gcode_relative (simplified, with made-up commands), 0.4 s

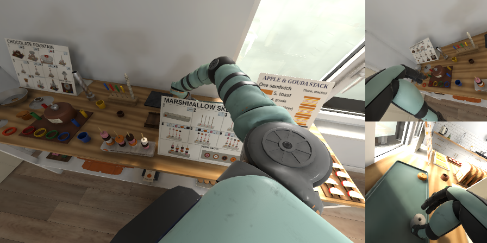R 477 -495 47, 15 -29 -94, -88 -47 0, 33, tips 13 16 104, 18 62 105, 3 62 105. L 414 145 519, 0 0 -100, -100 0 0, 81, tips 13 10 103, 18 -89 104, 3 -90 105. Base. Head -39 47. Camera 109 -50 605, 46 -43 -78, -62 -78 7

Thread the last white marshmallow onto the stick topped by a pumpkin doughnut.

T1 G91 G1 X-1.9 Y-1.4 Z-19.1 A0.4 B-0.2 C-0.1 S20.6
T1 M100 (thumb) 0.1 4.1 0.1
T1 M100 (index) 0.0 -5.9 0.0
T1 M100 (middle) 0.0 -5.9 0.0
